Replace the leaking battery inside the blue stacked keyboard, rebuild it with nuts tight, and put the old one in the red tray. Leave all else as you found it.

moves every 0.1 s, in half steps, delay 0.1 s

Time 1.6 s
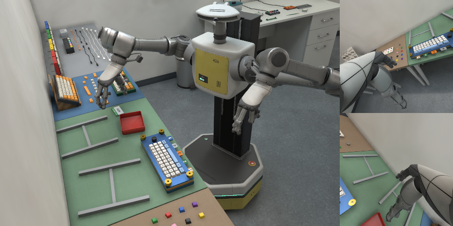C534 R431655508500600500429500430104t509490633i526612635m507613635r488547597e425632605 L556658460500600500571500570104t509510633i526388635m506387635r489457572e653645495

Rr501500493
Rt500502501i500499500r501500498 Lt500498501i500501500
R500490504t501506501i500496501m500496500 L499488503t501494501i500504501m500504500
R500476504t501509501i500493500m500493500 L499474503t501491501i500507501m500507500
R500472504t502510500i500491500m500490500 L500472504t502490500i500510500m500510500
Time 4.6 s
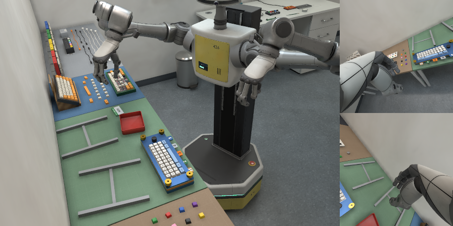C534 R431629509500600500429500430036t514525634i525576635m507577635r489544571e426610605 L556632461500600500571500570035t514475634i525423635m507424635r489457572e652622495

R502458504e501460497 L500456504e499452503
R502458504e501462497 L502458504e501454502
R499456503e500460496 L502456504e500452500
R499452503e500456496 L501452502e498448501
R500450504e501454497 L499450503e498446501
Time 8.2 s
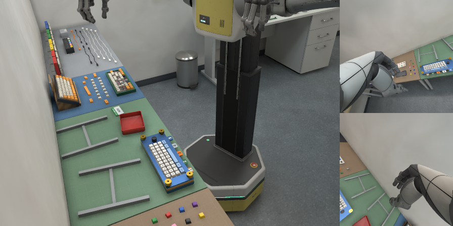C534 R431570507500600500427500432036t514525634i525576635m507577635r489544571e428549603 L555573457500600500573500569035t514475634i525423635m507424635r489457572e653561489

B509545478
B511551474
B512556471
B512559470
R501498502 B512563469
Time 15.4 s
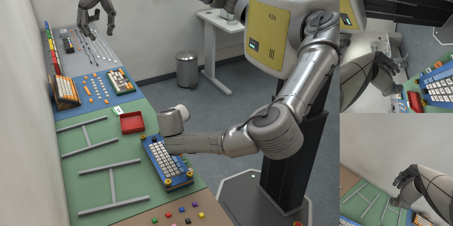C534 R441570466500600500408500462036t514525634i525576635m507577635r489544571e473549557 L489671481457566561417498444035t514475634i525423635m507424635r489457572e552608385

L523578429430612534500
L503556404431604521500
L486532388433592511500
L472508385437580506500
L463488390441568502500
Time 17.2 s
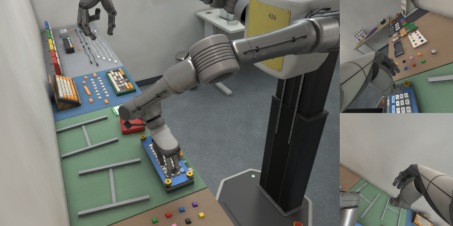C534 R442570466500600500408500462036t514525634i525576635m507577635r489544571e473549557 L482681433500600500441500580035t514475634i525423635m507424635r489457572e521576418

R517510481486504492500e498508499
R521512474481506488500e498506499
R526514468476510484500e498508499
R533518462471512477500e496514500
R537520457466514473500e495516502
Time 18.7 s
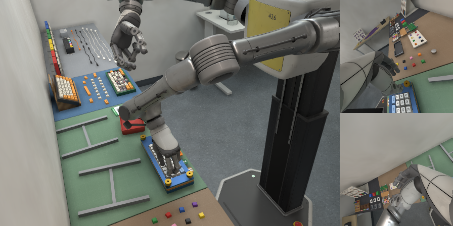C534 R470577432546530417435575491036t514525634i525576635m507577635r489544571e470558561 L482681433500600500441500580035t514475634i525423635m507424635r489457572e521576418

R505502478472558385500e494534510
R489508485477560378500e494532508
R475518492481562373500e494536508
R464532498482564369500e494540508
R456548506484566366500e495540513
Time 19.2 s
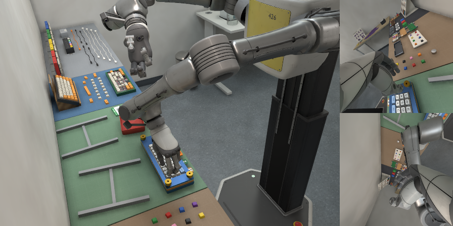C534 R467577426498482402525595482036t514525634i525576635m507577635r489544571e469564565 L482681433500600500441500580035t514475634i525423635m507424635r489457572e521576418

R446562515485566364500
R443576522487568363500
R442590530486570365500
R443602539485574368500
R446614547483578372500e499536513
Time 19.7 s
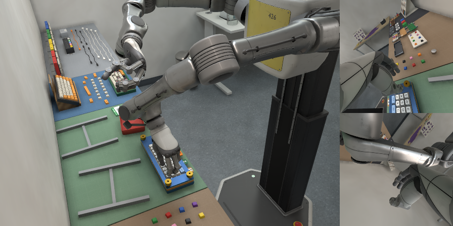C534 R451595430435517426576516437036t514525634i525576635m507577635r489544571e468571568 L482681433500600500441500580035t514475634i525423635m507424635r489457572e521576418

R452618554483582378500e500528511 Le497508501
R460620559482584387500e499528508
R472624564481588395500e500528504
R483622569481590404500e498528499
R494620571484592413500e500528496
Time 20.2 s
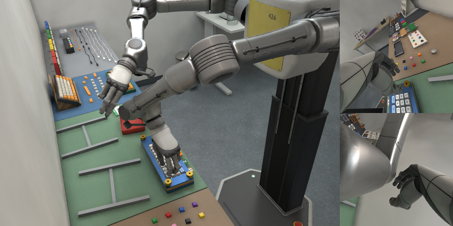C534 R439629446449578465495457410036t514525634i525576635m507577635r489544571e468579572 L482681433500600500441500580035t514475634i525423635m507424635r489457572e521576418

R503618577488594424500e500524489
R512612581494592437500e500520485
R521604586498590447500e500518485
R525596591502584458500e500520485
R528582589505578467500e501518487
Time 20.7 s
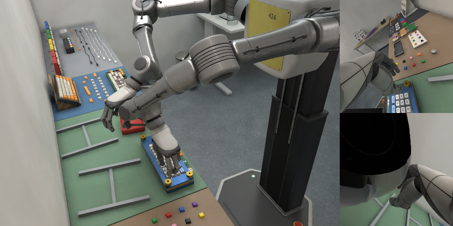C534 R441660467487597482412480457036t514525634i525576635m507577635r489544571e468585572 L482681433500600500441500580035t514475634i525423635m507424635r489457572e521576418

R534570585507572477500e501516483
R537556578511564483500e500516478
R536540569513556488500e500512478
R537528558514546493500e500508478
R532520548512536496500e500506478
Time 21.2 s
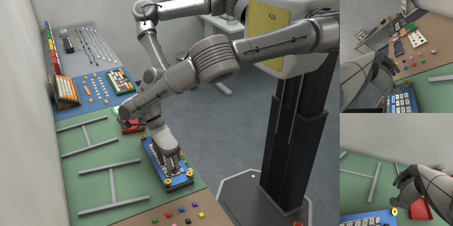C534 R449677489500600491401501516036t514525634i525577635m507577635r489544571e468589570 L482681433500600500441500580035t514475634i525423635m507424635r489457572e521576418

R529512536512528498500e499502480
R522506526509520499500
R515502517506514500500
R508498508504506500500
hold
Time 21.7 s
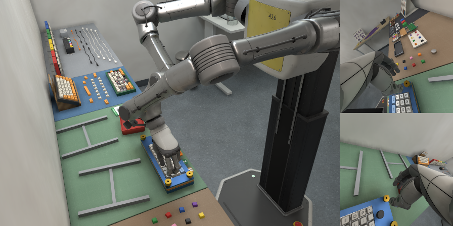C534 R455681499500600499408500540036t514525634i525577635m507577635r489544571e468590568 L482681433500600500441500580035t514475634i525423635m507424635r489457572e521576418

hold
hold
hold
R503498497
R504498495
hold
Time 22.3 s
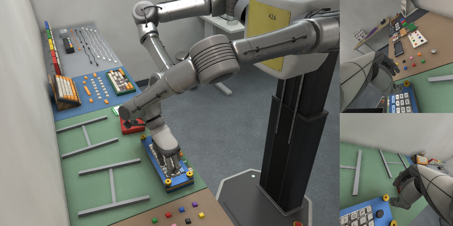C534 R455681499500600500408500540036t514525634i525577635m507577635r489544571e468590567 L482681433500600500441500580035t514475634i525423635m507424635r489457572e521576418

hold
hold
R503510499 L502510501
R504524500 L503524499498502499500
R504542502 L503544499
R503554503499502502500e505534487 L503554499
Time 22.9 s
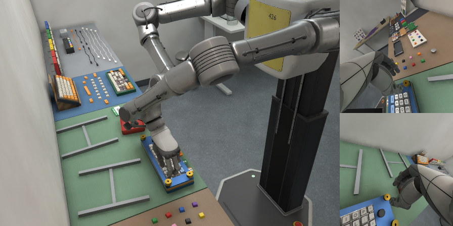C534 R456683499500600500408500540036t514525634i525577635m507577635r489544571e469592566 L482683433500600500441500581035t514475634i525423635m507424635r489457572e521578419

R504556502 L503556497499500502500
R504550500 L505550498
R502536501 L504536500
R504522502 L504522502
R502508501
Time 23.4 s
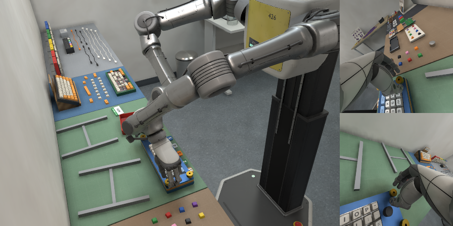C534 R456697499500600500409500541036t514525634i525577635m507577635r489544571e470600564 L482696433500600499441501581035t514475634i525423635m507424635r489457572e520588422

hold
R503498499
hold
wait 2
L501498498
L502498496
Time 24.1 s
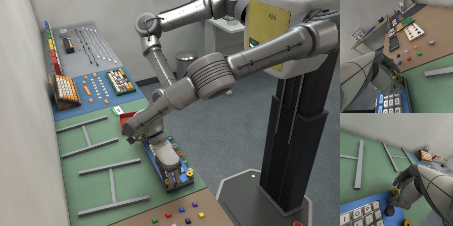C534 R456698499500600500409500541036t514525634i525577635m507577635r489544571e470601564 L482698433500600499441501581035t514475634i525423635m507424635r489457572e520589422

hold
hold
hold
Rt501504500i500496500m500497500 L504500502t501496500i500503500m500503500
R502498501500498500500t501505500i500495500m500495500 L504500502500498500500t501495500i500504500m500505500
Rt501505500i500495500m500495500 L504500502t501495500i500505500m500505500
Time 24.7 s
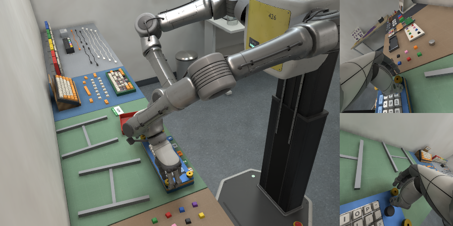C534 R456698499500600500409500541032t515527634i525574636m507575635r489544571e470601564 L482698433500600499441501581032t515473634i525425635m507425635r489457572e520589422

R502498501500496500500t501504500i500495500m500495500 L504498502500498500500t501496500i500505500m500505500
Rt501503500i500495500m500495500 L504498502500498500500t501496500i500505500m500505500
Rt501503500i500495500m500495500 L502498501500496500500t500499500i500505500m500505500
R503498499500498500500t501503500i500494500m500495500 Lt500502500i500505500m500505500
R503498499500496500500t499500500i500499500m500499500 L503498499500496500500i500505500m500502500
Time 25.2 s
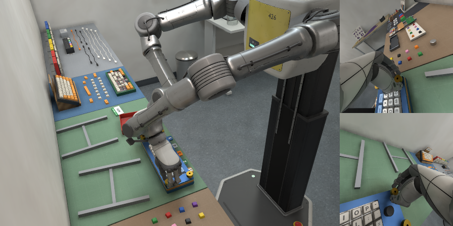C534 R456698499500600500408500539020t515532634i526567636m507568636r489544571e470601564 L483698433500600499439501579020t515469634i525433635m507433636r489457572e520590422

R503498499500494500500t500505499i499497499m500498499r500500499 L503498499502494501500t500498499i500501499
R503498499500488500500t501511497i499495498m500495498r500500497 L502498501502490501500t501491498i499503498m500503498r500500498
R503498499500472500500t501514496i499493497m500494497 L502498501499472502500t501489498i499504499m500505498r500500497
R503498499500450500500t501513496m500494497r500500497e496478526 L502498501499450502500t501490498i499504499m500505498r500500497
R502498501500420500500t501514496i499492498m500492497r500500497 L502498501500420500500t500491498r500500497
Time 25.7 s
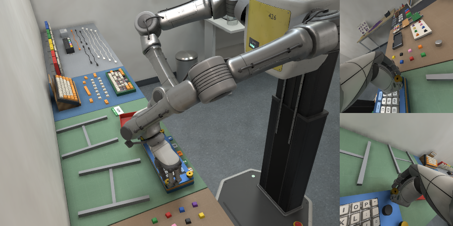C534 R456698499500600500403500524017t516533634i526566635m507567635r489544569e470600566 L482698433500600499428500570017t516468634i525434635m507434635r489456569e520592422

R503498499500396500500t501514496r500500497e496460561 L503498499500396500500t500491498i499506498m500506497r500500497
R503496499500386500500t501514496r500500497e499454566 L503498499502386501500t500489497i499507498m500507497r500500497
R503496499498382499500t501514496r500501497e502458564 L503498499501384503500t500488497m499508497r500499497
R503498499498382499500t501514496r500501497 L503498499501384503500t500488497r500499497
R503496499498382499500t501514496m500494497r500501497 L503498499502382501500t500488497r500499497
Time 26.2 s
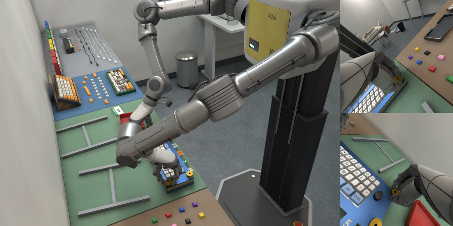C534 R456698499500600501422500437017t516533634i526565636m507566635r489544564e469590580 L482698433500600499401500484017t516467634i526434635m507434635r489456564e525603417

R503496499498382499500t501515496 L503498497502384501500t500488497m500507497r500499497
R502498501499382497500t501515496i499494498r500501498 L505498498501384503500t500488497
R502498501499382497500t501515496m499494498 L504498500501384503500t500488497r500499498
R503498499499382497500t501515496r500501499e497536460 L503498499501382503500t500488497r500499499
R503498499501384498500t501515496 L503498497501384503500t500488496
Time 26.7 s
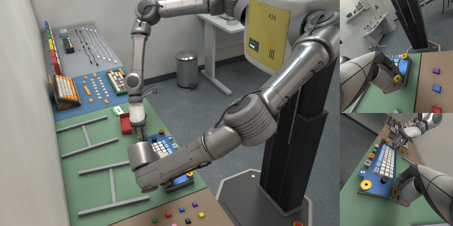C534 R456698499499600500516500401017t516533634i526565636m507566635r489546560e470590586 L482698433501600499464499407017t516467634i526434635m507434635r489454560e540607396

R503498499501384498500t501514496 L503498499500384504500t500488496e582484426
R501498498501384498500t501514496 L503498499500384504500t500488497
R501498498501384498500t501514496 L504498500500384504500t500489497
R503498499503390499500t501514496 L504498502500390504500t500489497
R503498499502398501500t501514496 L502498505501398503500t499489497
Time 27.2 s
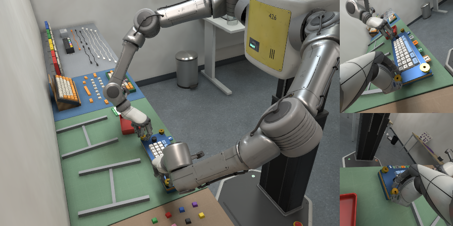C534 R456698499500600499593500463017t516533634i526565636m506566635r489546560e469597565 L483698433501600499562498422017t516467634i526434635m507434635r489454560e558601379

R503498499502398501500t501514496 L503496510503400503500t499489496e402376559
R503498499502390501500t501514496 L500494506501392503500t500488497
R503498499502384501500t501514496 L500496500497384501500t500485496i500503499m500504498e431460562
R503498499502382501500t501514496i498493498e523494417 L503496499496382500500t500485496e475526524
R503498497502384501500t501514496 L510500498496384498500t500482495i500501499m500502499e498574504
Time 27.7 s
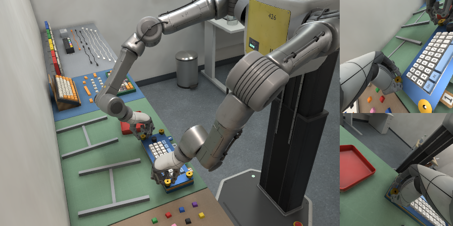C534 R456698500500600499584500555016t516533634i526565636m506566635r489546560e473597541 L481698433499600502600501506017t515470634i525437635m506436634r489454560e540577391

R503498497502382501500t501514496e513476451 L509500499496384498500t500484496m500504499e489582517
R503498497502382501500t501514496 L508500501497384497500t500485496i499504499e471568540
R503498497501382503500t501514496 L506500502496384498500t500486496e457554558
R505498498501410503500t501514496 L505500504496412498500t499487496
R504498500500456500500t501514496 L506500502496456498500t499487496
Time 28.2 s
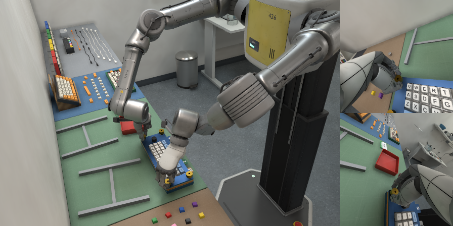C534 R455698499500600500496500600017t516533634i525565636m506566635r489546560e475588530 L482698433499600501547500588017t516468634i526435635m507435635r489454560e536592396

Rt501514496 Lt499487496i498506498
Rt500514496 Lt499487496
Rt500513496 Lt499488497
Rt500506499i500496499m500497499 Lt500494498i500503499m500503499
R503498499500502500500t500499500i500501500m500500501 L504500502501504498500t500501500i501500500m500500501
R503496499500504500500m500501500 L502498501501506498500m500499500
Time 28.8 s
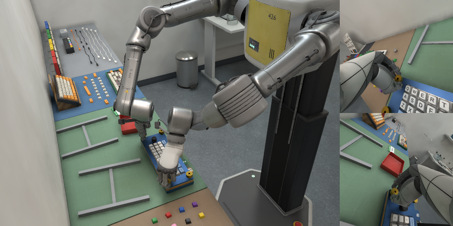C534 R456698499500600500486500599017t516533634i526566636m506566635r489546560e476584529 L482698433500600499537501593017t516468634i526434635m507435635r489454560e534595399

R503494499500508500500 L502496501502510501500i500499500
R502488501500518500500t500499500i499500500m500500499 L502488501502518501500t500501500i499499500m500499499
R504480502500530500500t500498500i500501500m500501499 L502480501500530500500t500501500i499498500m500498500
R502480501499556502500t499495500i500505499m500506499r500500501 L501480503500558500500t499505500i499494500m500494500r500501501e518466473
R502488501499588502500i500507499r500498505 L502488501500590500500t499504500m500494500r500502505e533460457
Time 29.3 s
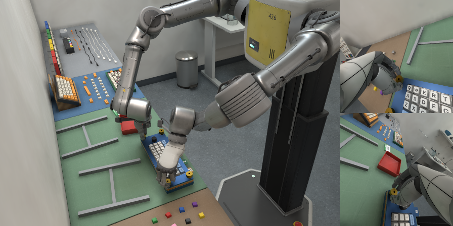C534 R456696499500600500499500600021t515531634i525568636m506568635r489546560e475585530 L482696433500600500548500588021t515470634i526432635m507433635r489454560e536592397

R501496503500608500500t500498500i500505500r500497507 L502496501500610500500t500502500r500503507e545462447
R501500503498616499500r500498507 L504498502502616501500t500499500m500498500r500502507e565486436
R501500503498616499500r500499506 L504500502503616499500r500500506
R501500503498616499500i500499500r500500504 L504498502502618501500
R502500505498616499500m501500500 L502496501502620501500
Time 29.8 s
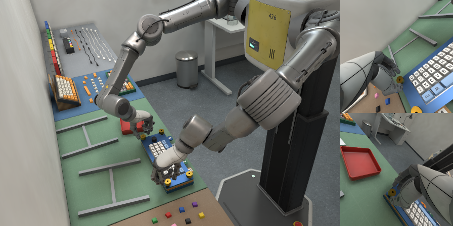C534 R456694499499600500578500563031t515527634i525575636m506574635r489543569e473596539 L482695433500600499599500517030t515473634i525427635m507426635r489457569e547585384

R501500507498616499500 L504498500502618501500
R502498505497616501500 L504498500503618499500
R501498503497618501500 L504498500501618498500e495538507
R501498503497618501500 L503498499501618498500
R503498503496616498500 L503500499501616498500
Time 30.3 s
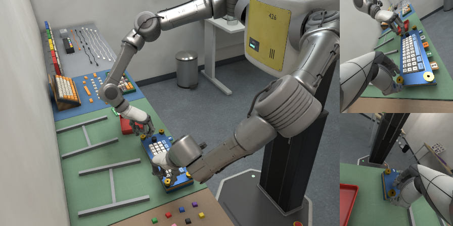C534 R456694499499600501594501466030t515527634i525574636m507574635r489543571e470598564 L482694433499600499564500423030t515472634i525427635m507426635r489456571e553587380

R503498503496616500500 L502498501501616498500
R503498503497616501500 L502498501501616498500
R504498502497616501500 L501496503501618498500
R504496500497616501500 L501498503499618497500
R505496498497616501500 L502498501499616497500
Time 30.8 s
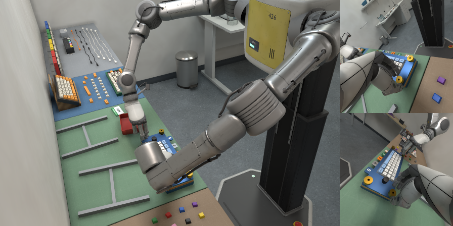C534 R455695499500600501520501402030t515527634i525574636m507574635r489543571e471592587 L482695432499600500468500405030t515472634i525427635m507426635r489456571e539595393

R504494495497616501500e484426435 L502498501497616497500
R503494497497616503500e487462436 L504498502496616498500
R503498503500618504500e496518464 L504496502498618499500
R505500509504618502500e498548469 L504496502498618499500
R508502508504616500500e497552449 L503496503496618498500e471480555
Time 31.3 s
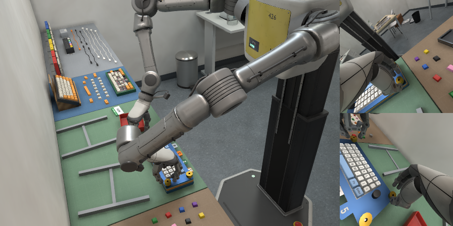C534 R455694498501600498426499433030t515527634i525574636m507574635r489543571e469581578 L482695432499600501402499479030t515472634i525427635m507426635r489456571e524596415

R507502503504616502500e498546426 L501496503496618498500
R505498498504614502500e501542418 L500496500498616499500
R507506499506596502500 L503506499498598499500
R507516499506568502500 L504518500498568499500e495500511
R506518500504538502500 L504518502498538499500e503520499
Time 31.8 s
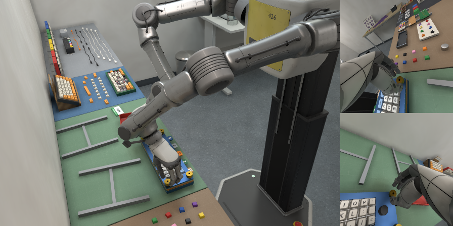C534 R455695499501600499403501525030t515527634i525574636m507574635r489543571e469592565 L482695433500600500428500570030t515472634i525427635m507426635r489456571e519585424

R504510500 L502510501e502518501
L502500501500504500500
hold
Ri500499500
Rt501503500i500495499m500497500 Lt501496500i500503500m500504500
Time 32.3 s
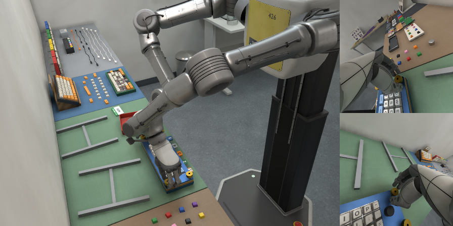C534 R456698499500600500409500541030t515527634i525574636m507574635r489543571e470596561 L482698433500600500442500581030t515472634i525427635m507426635r489456571e519587424

R501498498t501505500i500494499m500496500 L502498501500498500500t501495500i500505500m500505500
R500498500499498502500i500495500m500496500 Lm500505500
Rt501504500i500497500m500496500 L502498501500498500500t500501500i500505500m500505500
R504498502500498500500t500501500i500496500m500496500 L503498499499496502500i500505500m500505500
R503498499500498500500t500499500i500496500m500496500 Li500505500m500505500
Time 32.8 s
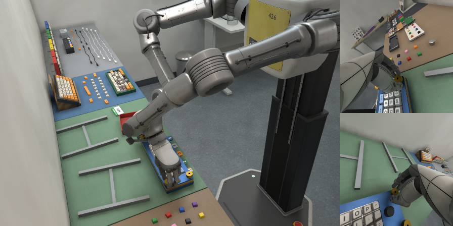C534 R456698499500600500408500540021t515532634i525567635m507569635r489543571e470596561 L482698433500600500441500580021t515469634i525432635m507432635r489456571e519587424

R503498499500496500500t500503500i500499500m500499500 L502498501500498500500t500497499i500501499m500501499
Rt501509498i499498499m499498499r500500499 L502498501500498500500t501491498i499503499m500503498r500500498
R504498502500496500500t501514496i499495498m499495498r500500497 L502498501500496500500t501486497i499505498m500505497r500500497
R502498501500492500500t501514496i499493498m500494497 L502498501500492500500t501487497i499507498m499507497r500500497
R502498501500478500500t501513496i499492497m500493497r500500497e498490506 L502498501500478500500t501487497r500500497
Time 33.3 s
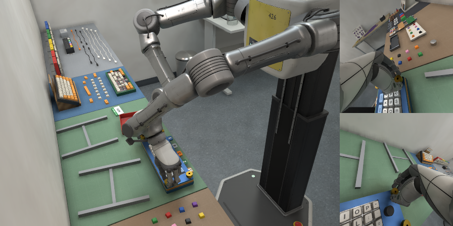C534 R456698499500600500407500537018t516534634i525567635m506568635r489543570e470596561 L482698433500600500438500579018t516468634i526434635m507434635r489456569e519588424

R502498501500460500500t501513496r500500497 L503498499500460500500t501487497i499507498m499508497r500500497
R500498500500432500500t501513497r500500497e496474537 L503498499500432500500t501487497r500500497
R500498500500404500500t501514496i499493498r500501497 L504498500499404502500t501487497r500499497
R502496501500388500500t501514496r500501497e498462568 L504498500499388502500t500487496m500507497r500499497
R502496501497382501500t501515496i499495499r500501497 L503498499502384501500t500487496r500499497
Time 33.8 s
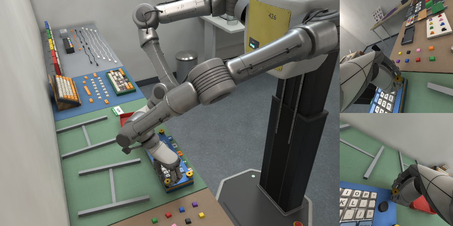C534 R456698499500600500400500492017t516533634i526565635m507567635r489544565e469591569 L482698433500600499409500542016t516468634i526435635m506435635r489456564e521595422

R501496498498382499500t501515495r500501497e505476567 L503498499502384501500t500487496
R501496498498382499500t501515496 L503498499502384501500t500487496r500499498
R501496498498382499500t501515495m500495498r500501499 L503500497501382503500t500487496
R502498501498382499500t501516496m500496499r500502499 L503498497501382503500t500487496r500499499
R500498500500380500500t501516496 L503498497501382503500t500487497
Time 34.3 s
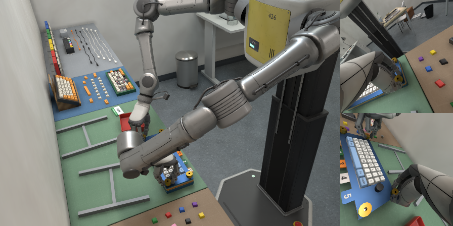C534 R456698499500600500456500410017t515532634i525565635m507566634r489545561e470586584 L482698433500600499417500444016t516468634i526435635m506435635r489454560e530605409

R500498500500382500500t501515496 L503498497503382503500t500487497e575494408
R500498500501382498500t501515496i499494498m500495498 L503498497503382503500t500487497m500506498
R501498498499382497500t501515496 L505498498501382503500t500487496
R501498498501382498500t500514496 L505498498501382503500t500487496
R501498498501384498500t500514496 L504498500501384503500t500487496m500507497
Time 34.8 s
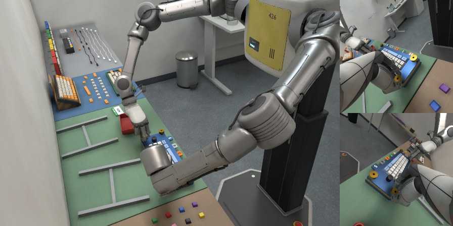C534 R456698500499600500556501417017t516533634i526566635m507567635r489547560e470595579 L482698433501600499507498400016t516467634i526435635m506434635r489454560e549602386

R502498496502384501500t500514496 L504498502501384503500t499488496i498508497
R502498496502382501500t500514496 L505498504501382503500t499488496
R502498496503382499500t500514496 L504498506501384503500t499487497e432400539
R503498497503382499500t500514496 L502494505500382504500t499486496i499506498m500506498e420418558
R503498497502382501500t500514496 L502496501498382504500t500485496e444474546
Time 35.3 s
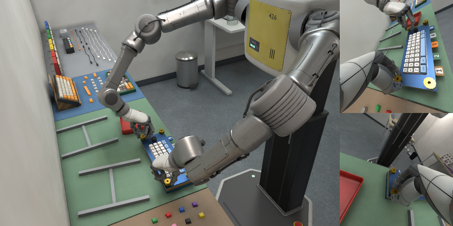C534 R455698500500600499600500506017t516533634i526566635m507567635r489547560e471600552 L482698433501600501589500455017t515469634i525436635m507436635r489454560e550584382

R505498498502382501500t500514496 L504496500497382501500t500484496i499504499m500504499e475536524
R505498498502382501500t500514496 L506498500496382498500t500484495e489572515
R505498498502382501500t500514496e513470447 L508498501496384498500t500484495
R505498498502382501500t500514496 L506500502496384498500t499485496m500505498
R504498500502382501500t500514496 L505498504496384498500t499485496i499506498e451548562
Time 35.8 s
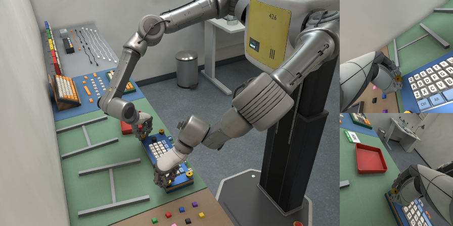C534 R455698499500600499546501589017t516533634i526566635m507567635r489547560e475593533 L482697432500600502584499555017t515468634i525435635m507435635r489454560e542590389

R504498500502410501500t500514496 L505498504494412498500t499485496
R504498500502454501500t500514496 L505498504496456498500t499485496
Rt500514496 Lt499486496
Rt500514496 Lt499486496
Rt500513496 Lt499487496
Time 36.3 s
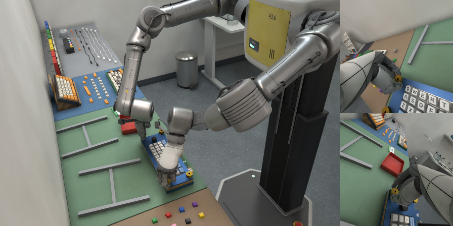C534 R455697499500600500486500599017t516534634i526566635m507567635r489547560e476585528 L482697433500600501537500593017t516468634i526435635m507435635r489454560e536597398

Rt500506498i499497499m500497499 Lt499494498i499503499m500503499
R504498502500502500500t500499500i499500500m500499500 L504498502498502499500t500501500i500501500m500501500
R504496502500504500500i500501500m500501500 L504498502498504499500i500499500m500499500
R504494502498508499500 L504494502500508500500
R502488501498516499500t500499500i500501500m500501500 L504488502500518500500t500501500i500499500m500499500
R502480501500530500500i500501500m500502500 L502480501500530500500t500502500i500499500m500499500
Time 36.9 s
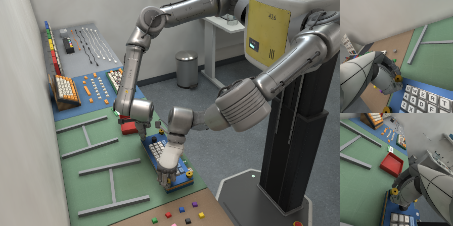C534 R456697499500600500489500599020t515532634i526568636m507569635r489547560e476585529 L482697433500600500540500592020t515469634i526433635m507433636r489454560e536596398

R502480501500556500500t499495500i500505500m500505500r500499501 L499480502500556500500t499505500i500495500m500494500r500501501e518466473
R502488501500588500500t499496500i500505500r500498505 L499488502500588500500t499503500i500494499m500493499r500502505e533460457
R501498503500608500500r500497507 L502496501500608500500t500501500i500495500r500501506e545462449
R501500503498616499500r500497507 L504498500502616501500r500501506
R501500503498616499500r500499506 L504498502502616501500r500501506e553468450
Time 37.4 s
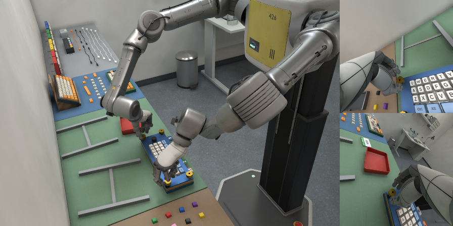C534 R456694499500600501546500589030t515527634i526573636m507573635r489545565e475591533 L482694433500600499584501554030t515473634i526427635m507426635r489455565e542588389

R503500503498616499500 L504498502503618499500
R502498505497616501500 L502496501503618499500r500501503
R500498504497616501500r500500501 L503496499503616499500
R500498504498616499500 L505498498502616501500
R503500503498616499500 L503498499500616500500
